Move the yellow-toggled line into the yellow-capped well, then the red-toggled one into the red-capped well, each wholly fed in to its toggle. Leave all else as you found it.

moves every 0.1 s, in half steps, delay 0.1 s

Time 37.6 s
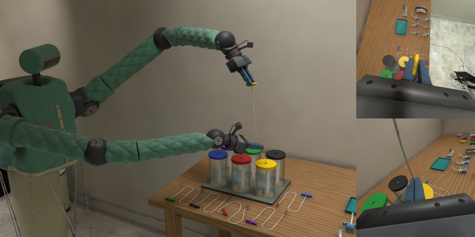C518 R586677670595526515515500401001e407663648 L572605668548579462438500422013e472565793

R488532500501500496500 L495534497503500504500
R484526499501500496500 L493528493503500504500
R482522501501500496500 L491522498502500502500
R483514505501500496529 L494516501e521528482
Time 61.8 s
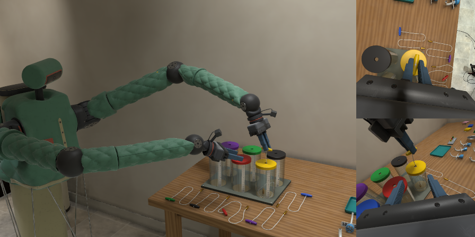C518 R559681663590537522524500403058e388657610 L591680670533591474438500422013e487608779

R492496501 L496522501
R492496501 L496508501
hold
L496496501
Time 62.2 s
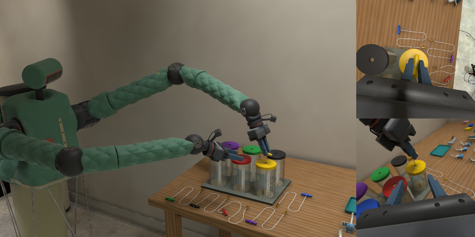C518 R559681663590537522524500403058e388657610 L590683669533591474438500422013e488609778

L496496501
hold
hold
L496494501
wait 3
R496498503 L498504502
L496512503
L496522501
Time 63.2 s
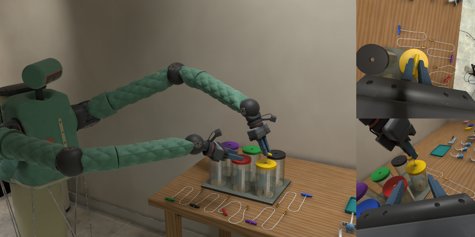C518 R559682663590537522524500403058e388657610 L591684670533591474438500422013e488609779

R494496501 L496526501
L496526501
L496520501
L496512501
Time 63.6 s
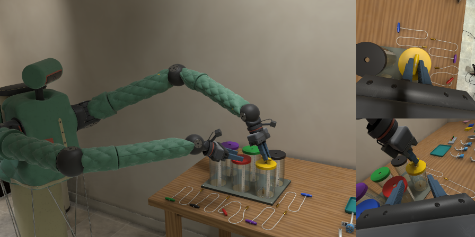C518 R559682663590537522524500403058e388657610 L591691670533591474438500421013e489611778

L494508501500500500532
hold
hold
hold
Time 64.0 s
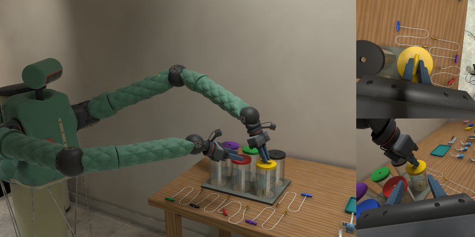C518 R559681663590537522524500403058e388657610 L590693670533591474438500421031e489612778

hold
hold
hold
hold
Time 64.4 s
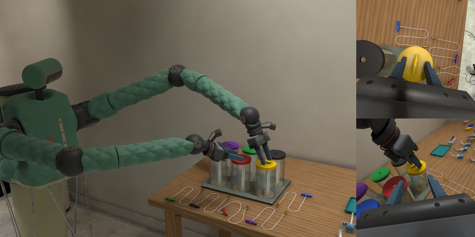C518 R559681663590537522524500403058e388657610 L590693670533591474438500421045e489612778

hold
R494494501 L498492500
R494486501e511502514 L498484500e511518480
R494474501e511492514 L496474501e511506480
R494464503e511480514 L494464501e510492478
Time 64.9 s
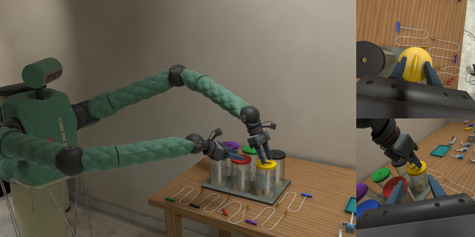C518 R559679663590537522524500403058e388654610 L591690670533591474438500421045e489610779

R492456503e513472516 L494454501e507482474
R492444501e511466516 L496442501e507478474
R494446501e513468516 L496444501e507480474
R494454501e513472516 L496452501e507484474
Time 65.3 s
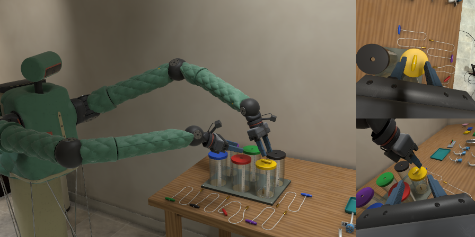C518 R559669663590537522524500403058e388645610 L590680670533591474438500421045e489601779

R496462503e513478516 L498462500e509488474
R494460501e513478516 L498458498e509486474
R494462501e513476516 L496458501e509484474
R494456501e513474516 L494454501e507482474
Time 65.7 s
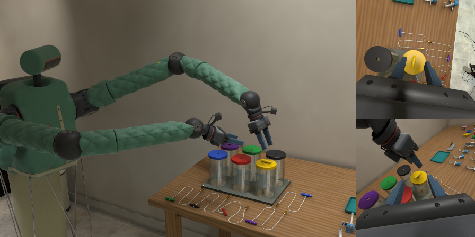C518 R559661663590537522524500403058e388637610 L591673670533591474438500421045e489593779

R492458503e513476516 L494458501e509486474
R492458503e513476516 L496456501e509486474
R494458501e513476516 L498456500e509486474
R494458501e513474518 L498456500e509484474
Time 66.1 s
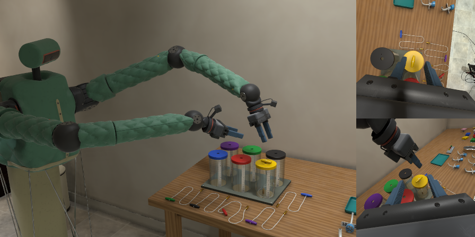C518 R559653663590537522524500403058e388629610 L591664670533591474438500421045e489585779

R494458501e513474516 L496458501e509484474
R494452501e513470518 L494452501e509480474
R494452503e513470518 L494450499e509480474
R492452503e513470518 L496448501e509480472
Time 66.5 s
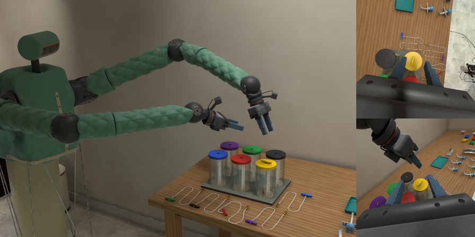C518 R559644663590537522524500403058e388620610 L590655670533591474438500421045e489576779

R492454501e513470518 L496452501e509480472
R494454501e513470518 L496452501e509480472
R494456501e513470518 L496454501e509482472
R494462503e513476518 L496460501e509486472
